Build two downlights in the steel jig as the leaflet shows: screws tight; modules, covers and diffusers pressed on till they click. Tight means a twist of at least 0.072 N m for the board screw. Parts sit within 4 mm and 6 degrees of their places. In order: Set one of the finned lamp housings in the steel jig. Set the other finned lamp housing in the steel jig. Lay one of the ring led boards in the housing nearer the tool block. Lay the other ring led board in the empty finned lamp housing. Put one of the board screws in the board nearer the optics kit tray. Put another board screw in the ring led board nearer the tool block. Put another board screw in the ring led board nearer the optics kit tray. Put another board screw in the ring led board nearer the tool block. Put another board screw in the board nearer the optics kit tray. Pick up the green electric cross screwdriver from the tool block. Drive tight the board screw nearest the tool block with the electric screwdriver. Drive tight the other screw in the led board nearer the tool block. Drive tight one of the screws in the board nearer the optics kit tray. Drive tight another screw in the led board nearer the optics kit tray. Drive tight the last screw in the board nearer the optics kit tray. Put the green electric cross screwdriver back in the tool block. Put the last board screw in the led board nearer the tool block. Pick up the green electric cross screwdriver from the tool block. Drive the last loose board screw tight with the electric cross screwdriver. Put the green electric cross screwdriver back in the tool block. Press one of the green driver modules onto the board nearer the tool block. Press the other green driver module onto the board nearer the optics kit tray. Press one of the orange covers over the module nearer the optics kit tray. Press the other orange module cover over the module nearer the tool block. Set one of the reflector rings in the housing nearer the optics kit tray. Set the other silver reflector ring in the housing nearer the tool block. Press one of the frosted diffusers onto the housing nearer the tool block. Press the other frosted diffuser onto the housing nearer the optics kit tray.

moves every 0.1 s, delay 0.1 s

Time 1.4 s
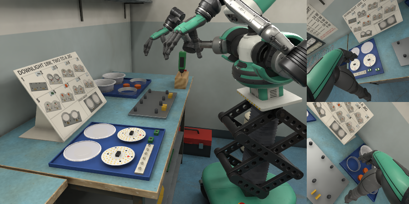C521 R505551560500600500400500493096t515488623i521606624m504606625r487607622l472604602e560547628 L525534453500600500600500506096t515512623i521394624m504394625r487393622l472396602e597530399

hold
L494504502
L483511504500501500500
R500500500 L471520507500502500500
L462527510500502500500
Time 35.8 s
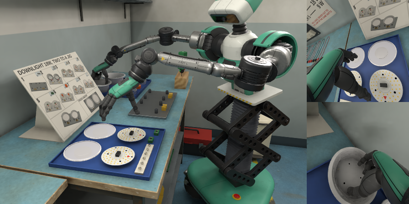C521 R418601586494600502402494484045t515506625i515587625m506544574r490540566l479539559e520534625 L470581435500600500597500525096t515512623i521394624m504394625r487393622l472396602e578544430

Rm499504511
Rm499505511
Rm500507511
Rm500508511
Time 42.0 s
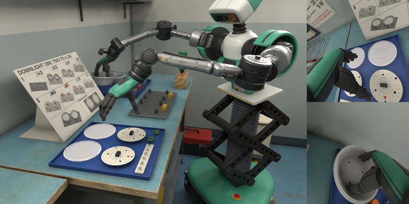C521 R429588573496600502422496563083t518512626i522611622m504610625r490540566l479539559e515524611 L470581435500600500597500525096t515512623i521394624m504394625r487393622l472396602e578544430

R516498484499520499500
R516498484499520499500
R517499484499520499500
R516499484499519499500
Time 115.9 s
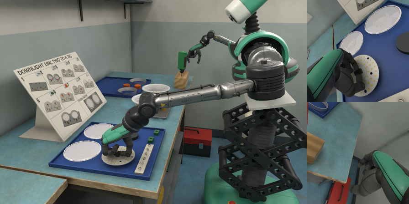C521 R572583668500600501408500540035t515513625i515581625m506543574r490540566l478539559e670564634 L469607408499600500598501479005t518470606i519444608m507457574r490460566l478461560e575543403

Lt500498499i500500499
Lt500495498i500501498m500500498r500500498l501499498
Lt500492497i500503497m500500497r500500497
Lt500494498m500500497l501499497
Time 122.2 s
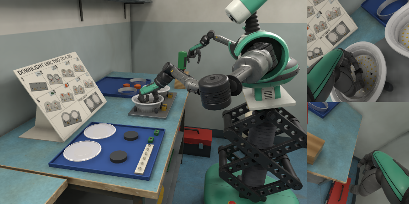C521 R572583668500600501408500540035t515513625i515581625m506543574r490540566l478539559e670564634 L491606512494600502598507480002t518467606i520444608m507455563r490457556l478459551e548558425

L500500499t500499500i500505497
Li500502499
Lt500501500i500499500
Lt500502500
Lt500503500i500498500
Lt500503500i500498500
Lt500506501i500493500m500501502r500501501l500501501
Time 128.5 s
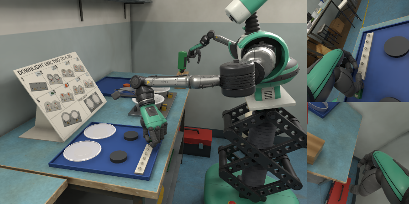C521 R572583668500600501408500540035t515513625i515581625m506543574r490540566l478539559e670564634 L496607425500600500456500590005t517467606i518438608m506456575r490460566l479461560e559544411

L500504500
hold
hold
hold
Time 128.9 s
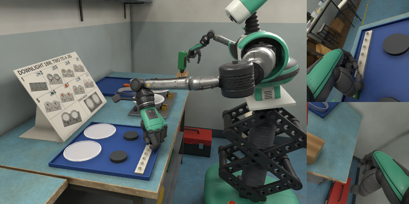C521 R572583668500600501408500540035t515513625i515581625m506543574r490540566l478539559e670564634 L496609425500600500456500590005t517467606i518438608m506456575r490460566l479461560e559544412

hold
L500500500
L500501500
hold
L500501500
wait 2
L500499500
L500498500i499500501
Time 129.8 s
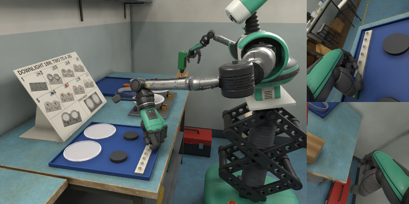C521 R572583668500600501408500540035t515513625i515581625m506543574r490540566l478539559e670564634 L496610425500600500456500590005t517467606i518439607m506456575r490460566l479461560e559545412

L500497499
L500497499
L500497500
L500497500i500500499
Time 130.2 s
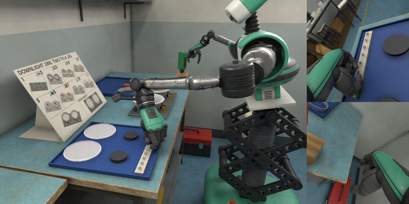C521 R572583668500600501408500540035t515513625i515581625m506543574r490540566l478539559e670564634 L496609424500600500456500590005t517467606i518438608m506456575r490460566l479461560e559544411

hold
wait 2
Lt500496500i500505500
hold
hold
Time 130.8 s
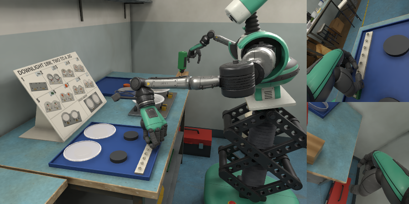C521 R572583668500600501408500540035t515513625i515581625m506543574r490540566l478539559e670564634 L496608424500600500456500590003t517466606i518440608m506456574r490460566l479461560e559544411

Lt500498500i500505500
Li501505500
Lt500499500i501505500
Lt500501499i500501499
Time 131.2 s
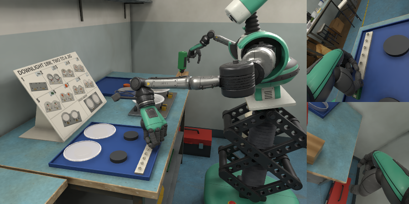C521 R572583668500600501408500540035t515513625i515581625m506543574r490540566l478539559e670564634 L496608424500600500456500590000t517463606i519444608m506456574r490460566l479461560e559544411

Lt500498498i500502498m500500498r500500498l500500498
Lt501497498i500502498m500500497r500500497l501500497
Lt501496498i501504498
Lm500500497r500500497l501499497
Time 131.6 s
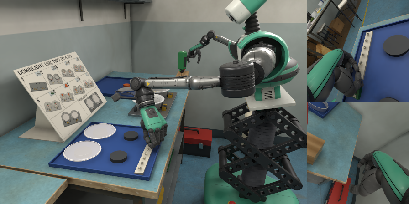C521 R572583668500600501408500540035t515513625i515581625m506543574r490540566l478539559e670564634 L496608424500600500456500590000t517464606i519445608m506456573r490460564l479461558e559544411

Lm500500497r500500497
Lm500500497l500500498
Lm500500497r500500497l500500498
hold
L500499500m500500497r500499498l500499498
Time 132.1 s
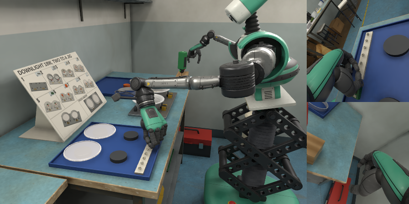C521 R572583668500600501408500540035t515513625i515581625m506543574r490540566l478539559e670564634 L496608424500600500456500590000t518464606i519445608m506456569r490460561l479460555e559544411

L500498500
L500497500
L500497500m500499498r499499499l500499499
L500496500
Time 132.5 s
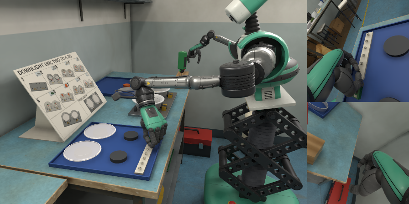C521 R572583668500600501408500540035t515513625i515581625m506543574r490540566l478539559e670564634 L496607424500600500456500590000t518464606i519445608m506456566r490459559l479459553e559544411

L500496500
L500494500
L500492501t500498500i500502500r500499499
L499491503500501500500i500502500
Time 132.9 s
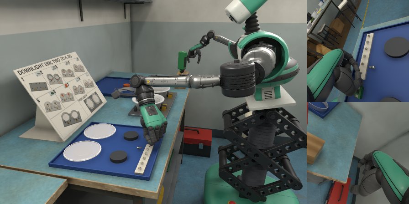C521 R572583668500600501408500540035t515513625i515581625m506543574r490540566l478539559e670564634 L496605425500600500456500590000t518461604i520448606m506455564r490458558l478458552e560544411

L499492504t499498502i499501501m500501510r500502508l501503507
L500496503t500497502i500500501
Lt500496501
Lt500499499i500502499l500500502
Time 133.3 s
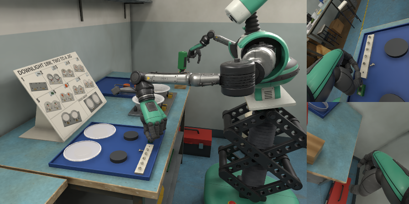C521 R572583668500600501408500540035t515513625i515581625m506543574r490540566l478539559e670564634 L496603426500600500457500590000t518460607i519448608m506457573r490460565l479461558e559543411

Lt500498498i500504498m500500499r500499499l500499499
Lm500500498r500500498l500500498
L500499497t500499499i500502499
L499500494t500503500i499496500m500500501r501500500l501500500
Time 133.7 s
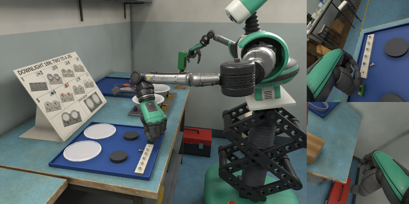C521 R572583668500600501408500540035t515513625i515581625m506543574r490540566l478539559e670564634 L496603426500600500457500590000t517460606i519449608m506457572r490460564l479461558e559543411

L498500491t500507501i499491500m500500502r500500502l500500502
L499500491t500508502i499490500r500500502
L499500490500499500500t500505500i499493500m500500501
L499500491r500500501
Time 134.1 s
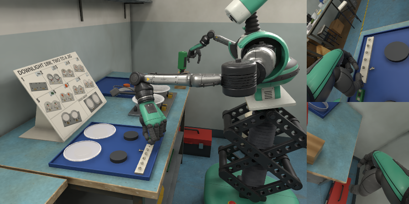C521 R572583668500600501408500540035t515513625i515581625m506543574r490540566l478539559e670564634 L495603422500600500457500590003t517467607i518440608m506457574r490460566l478461559e560543411

L498500491
L498500491
L499500494
hold
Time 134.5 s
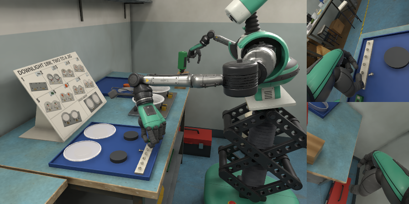C521 R572583668500600501408500540035t515513625i515581625m506543574r490540566l478539559e670564634 L494603418500600500456500590005t517467606i518438608m506457574r490460566l478461560e561543410

hold
L501505500
L501511499
L501512499
L500509500
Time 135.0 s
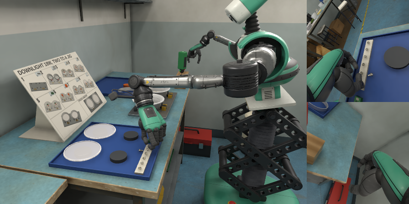C521 R572583668500600501408500540035t515513625i515581625m506543574r490540566l478539559e670564634 L495606418500600500456500590005t517467606i518438608m506457574r490460566l478461560e561544410

L500505500
hold
hold
hold
